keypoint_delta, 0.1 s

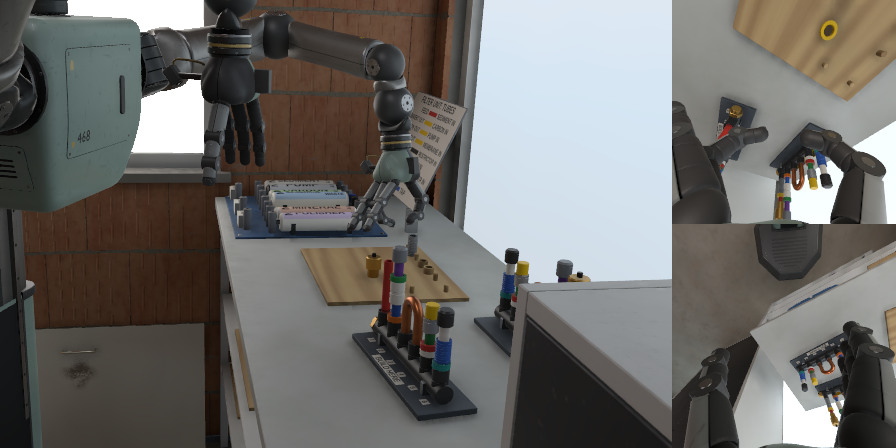R -140 212 1059, 0 100 0, 20 0 98, 126, tips 0 -75 145, 23 74 147, 0 74 147, -23 74 147. L 143 399 1446, 11 98 -17, 79 2 61, 32, tips 0 26 129, 23 -103 129, 0 -24 130, -23 -102 129. Base. Camera 573, 1 27 96, 100 -4 0

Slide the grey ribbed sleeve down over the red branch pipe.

R500500500 L505511551509498510514499492t500500500i500500500m500500500r500500500 B500500500
